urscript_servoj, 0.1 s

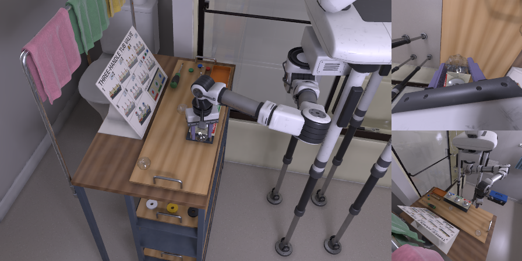R joints -87 105 82 117 74 91 -132, 620 186 123, 0 1 -100, 98 19 0, 50. Torso joints 596. Camera 663 1103 1096, -2 -69 -72, -100 1 2
servoj([-1.5120, 1.8239, 1.4235, 2.0429, 1.2862, 1.5857, -2.3100])
rq_move(139)
set_torso([0.596])

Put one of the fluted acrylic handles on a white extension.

servoj([-1.4516, 1.8532, 1.3535, 2.0700, 1.2166, 1.6184, -2.2434])
rq_move(152)
